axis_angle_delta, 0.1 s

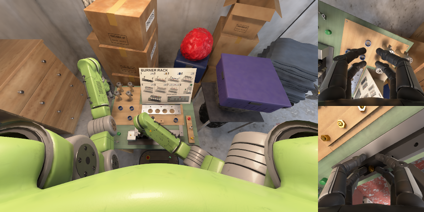R 279 83 49, -1 0 -100, -51 -86 0, 20, tips 19 -18 147, 18 18 146, -18 18 146, -18 -18 146. L 510 341 189, 0 0 -100, 94 34 0, 22, tips 18 19 146, 18 -19 146, -18 -19 146, -18 19 146. Base. Head 0 62. Camera 97 1 811, 47 0 -88, 0 -100 0

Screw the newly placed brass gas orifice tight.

right position: 0.0 0.0 0.1; rotation: -0.49 -0.86 -0.14 0.5; thumb: 0.0 0.0 -0.1; index: 0.0 0.0 0.0; middle: 0.0 0.0 0.0; ring: 0.0 0.0 0.0
left position: 0.0 0.0 0.0; gripper: 2.2; thumb: 0.0 0.0 0.0; index: 0.0 0.0 0.0; middle: 0.0 0.0 0.0; ring: 0.0 0.0 0.0
base: 0.0 0.0 0.0
